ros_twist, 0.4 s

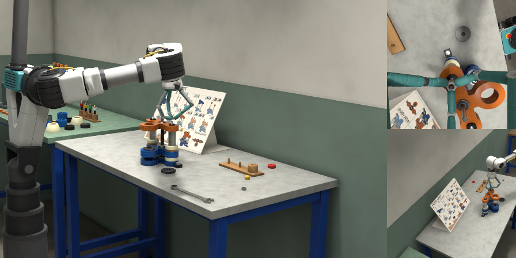R 606 -81 170, 0 0 -100, -65 76 0, 14, tips 0 -13 166, 11 6 166, -12 7 166. Base. Camera -710 -2015 644, 58 79 -21, 81 -59 1

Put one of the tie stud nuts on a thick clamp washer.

twist: {linear: {x: -0.004, y: -0.001, z: -0.014}, angular: {x: 0.00, y: 0.00, z: 0.00}}
gripper: {position: 0.000}
thumb: {thumb_x: 0.000, thumb_y: 0.000, thumb_z: 0.000}
index: {index_x: 0.000, index_y: 0.000, index_z: 0.000}
middle: {middle_x: 0.000, middle_y: 0.000, middle_z: 0.000}
cmd_vel: {linear: {x: 0.000, y: 0.000}, angular: {z: 0.000}}
